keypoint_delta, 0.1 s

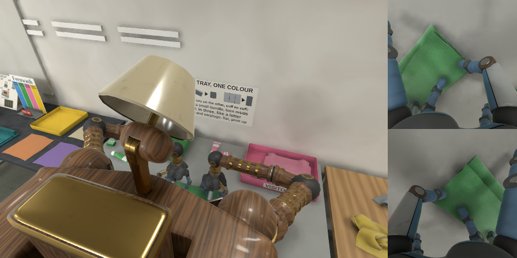R 107 1081 824, 0 100 0, -95 0 32, 46, tips 0 -33 179, 146 0 158, 0 33 179, -146 0 157. L -97 1078 889, 0 100 0, -95 0 31, 47, tips 0 33 179, 146 0 157, 0 -34 179, -144 0 159. Base. Camera 1908, 0 60 80, 100 1 0

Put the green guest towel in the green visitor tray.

R500502500505500499496500502t500499500i500500500m501501501r500500500 L500501500505500499496500501t500500500i500500500m500501500r498500498 B500500500
